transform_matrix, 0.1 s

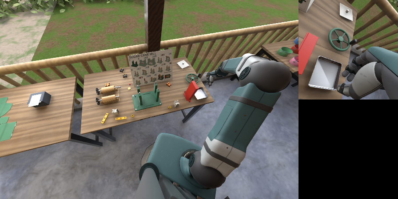R 666 -3 968, -24 -18 -95, 93 24 -28, 17, tips 15 31 125, 21 63 126, 4 63 125. Base. Head 26 61. Camera -1 202 1626, 44 21 -87, 44 -90 0
matrix: -0.276 0.930 -0.241 0.666 0.955 0.236 -0.183 -0.003 -0.113 -0.281 -0.953 0.968; gripper: 0.017; thumb: 0.015 0.031 0.125; index: 0.021 0.063 0.126; middle: 0.004 0.063 0.125
base: 0.000 0.000 0.000
head: 0.454 1.059

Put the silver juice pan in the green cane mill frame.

matrix: -0.402 0.860 -0.313 0.668 0.908 0.331 -0.256 -0.005 -0.117 -0.388 -0.914 0.945; thumb: 0.015 0.030 0.124
